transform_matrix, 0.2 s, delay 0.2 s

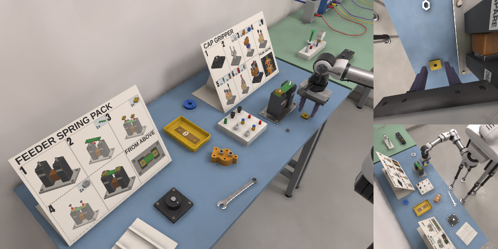R 572 -327 911, 0 0 -100, 100 -1 0, 43. Base. Camera 305 697 1736, 48 -53 -69, -74 -67 0
matrix: 0.013 1.000 0.004 0.572 1.000 -0.013 0.004 -0.327 0.004 0.004 -1.000 0.911; gripper: 0.043
base: 0.000 0.000 0.000

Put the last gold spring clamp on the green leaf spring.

matrix: 0.005 1.000 0.004 0.571 1.000 -0.005 0.003 -0.326 0.003 0.004 -1.000 0.896
